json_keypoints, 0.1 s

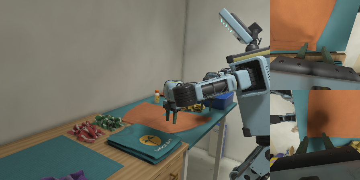R 342 -113 883, 0 -1 -100, 97 25 0, 47. L 425 270 887, 0 0 -100, -97 26 0, 47. Base. Camera -157 1381 1381, 60 -76 -24, -78 -62 2
{"right": {"points": [342.1, -111.7, 1002.9, 309.7, -122.0, 883.0, 374.6, -104.9, 882.8]}, "left": {"points": [425.3, 270.1, 1007.1, 393.1, 278.9, 887.1, 457.9, 261.4, 887.2]}, "base": [0.0, 0.0, 0.000]}

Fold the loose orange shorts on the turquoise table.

{"right": {"points": [333.9, -110.9, 977.9, 302.8, -116.3, 858.0, 364.5, -109.0, 857.8]}, "left": {"points": [426.2, 269.7, 983.1, 395.6, 273.5, 863.1, 457.2, 265.9, 863.1]}, "base": [-0.1, 0.0, 0.000]}
